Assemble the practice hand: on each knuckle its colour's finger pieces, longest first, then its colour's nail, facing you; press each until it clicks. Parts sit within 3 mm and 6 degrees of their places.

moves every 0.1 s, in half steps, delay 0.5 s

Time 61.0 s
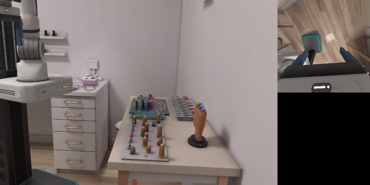C512 R382501457500600499459499409110e364408542

hold
B503500500
B511500500
B521500500
B531500500
B539500500
B545500500
B549500500
B551500500
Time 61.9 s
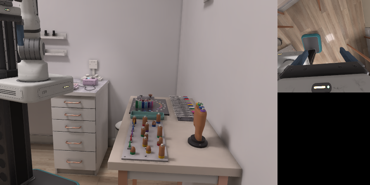C512 R384501456500600499459499409110e365408541

B550500500
B546500500
B540500500
B531500500
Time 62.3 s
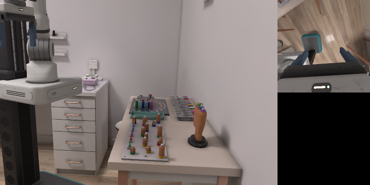C512 R399501449500600499459499409110e379408535

B521500500
hold
hold
hold
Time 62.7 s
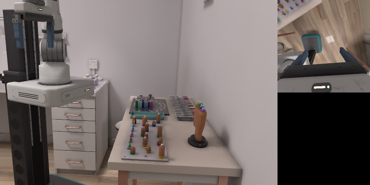C512 R418501441500600499459499409110e398408527

hold
hold
R521516508500506500460
R545536518500512500460
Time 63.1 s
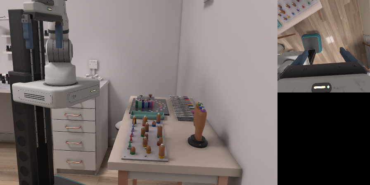C512 R424501438500600499459499409110e406408523

R571556526500520500460
R583566533500526500460
R591572537500532500460
R593574536500538500460
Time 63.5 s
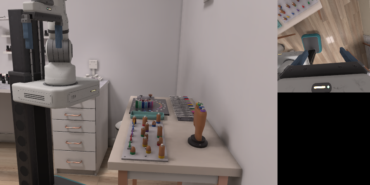C512 R424501438500600499459499409110e406408523

R595574536500542500460
R593574536499544498464
R593574536499546498500
R593574536501548498500
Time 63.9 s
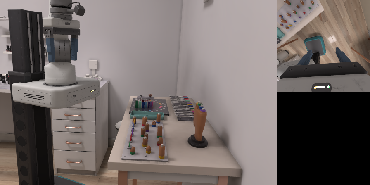C512 R439513444500600499445499416077e409409520

R595574536502548499500
R595574536500546500500
R595574536499546498500
R594574534499544498500
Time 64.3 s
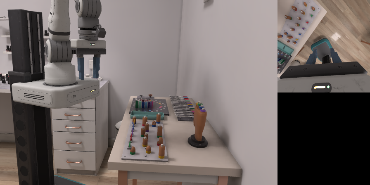C512 R458528451499600499423499436041e417411513

R594574534499542498500
R593574536499538498500
R588570534499532498500
R578562530500526500500
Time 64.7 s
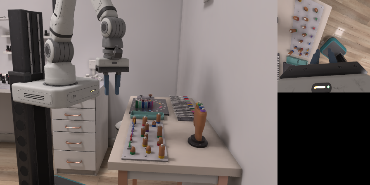C512 R478543459499600500406499465027e432416505

R563548522500518500500
R545534516501512498500
R523516508
hold
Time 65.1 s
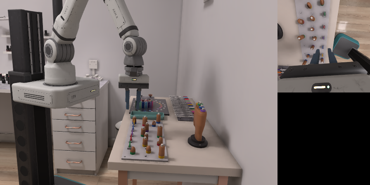C512 R497559466500600500400500493027e449425500

hold
hold
hold
R501524502
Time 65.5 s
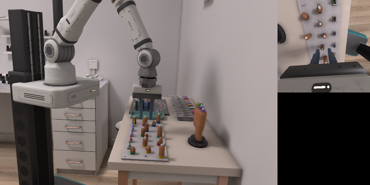C512 R508568470500600500400500505027e461434499

R504548505498500501500
R503554503
R501542502
R498522501
R500508500
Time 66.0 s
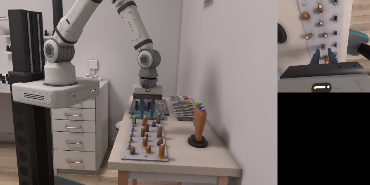C512 R509568470500600500400500505027e462434499

hold
R500500500500500500473
hold
hold
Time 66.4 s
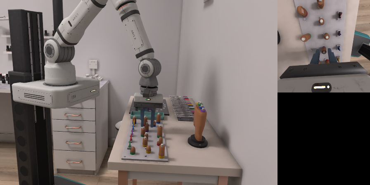C512 R509577471500600500400500505027e467440497

hold
hold
hold
hold
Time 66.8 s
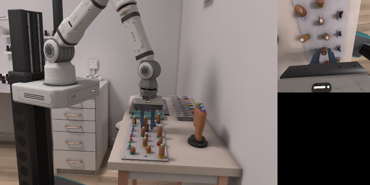C512 R510579471500600500400500505027e468441496

hold
R498470501
R499440498
R508410491
R521400481
R546410459
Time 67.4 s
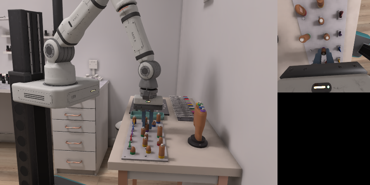C512 R510579471500600500400500505015e468441496

R565426438
R576438426
R580440425
R580440427
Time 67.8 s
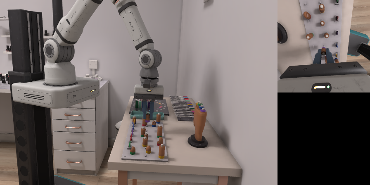C512 R511565470500600499400500505015e463435499

R583444430
R587454442
R587468456
R576482475
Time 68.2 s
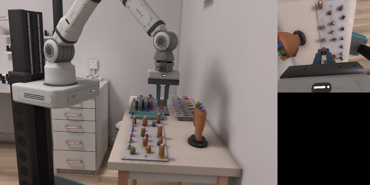C512 R522551459500600500400500505015e461434498

R557494487
R530498495
R510498499
R500498500
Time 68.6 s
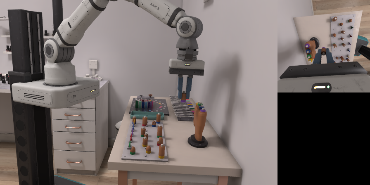C512 R541539444499600500400499505015e468443492

hold
R502500499
R511506501
R521512500
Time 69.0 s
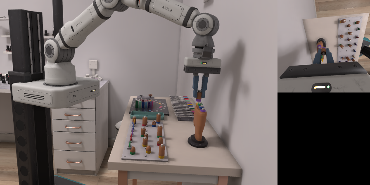C512 R551538442500600500400500505015e475453490

R523518501
R519518500
R511518501
R502520499
R500518500
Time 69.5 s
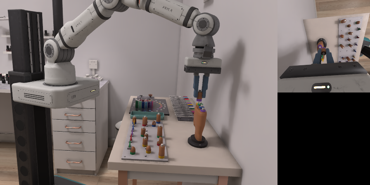C512 R551538442500600500400500505015e476454489

R500514500
R500510500
R500516500
R500522500
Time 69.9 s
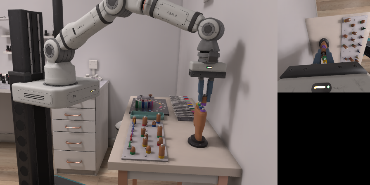C512 R555541442500600500400500505015e479459489

R500530500
R500536500
R500530500
R500532500
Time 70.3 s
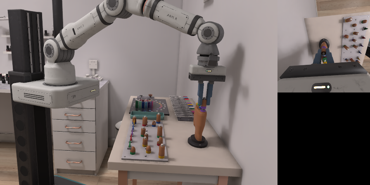C512 R555544442500600499400500505015e479460489

R500532500502500501500
hold
hold
R500516500
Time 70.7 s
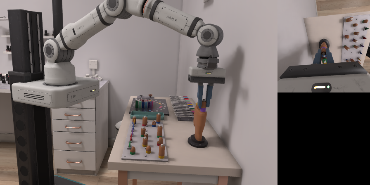C512 R555545442500600499400500505015e479461488

R502504499501500502512
R500500500
hold
hold
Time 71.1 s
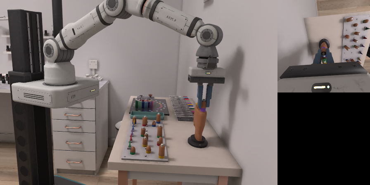C512 R555545442501600499400501505015e479461488

hold
hold
hold
R500470500
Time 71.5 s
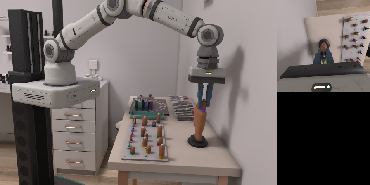C512 R555545442500600500400500505019e479460489

R494446500500500500503
R459444504
R425470515
R415502543
R426530573
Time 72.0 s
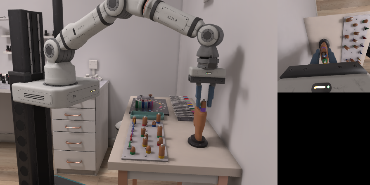C512 R555545442500600500400500505027e479460488

R445550594
R458554603
R463554604
R465554605
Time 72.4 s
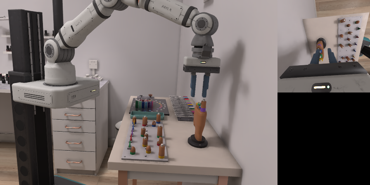C512 R548537443500600500400500505027e473450491

R463554604
R465554603
R466552594
R471550584
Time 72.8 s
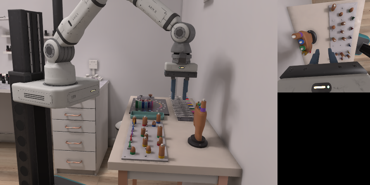C512 R536545460500600499400500505030e466438499

R478544563
R484534543
R492518521
hold
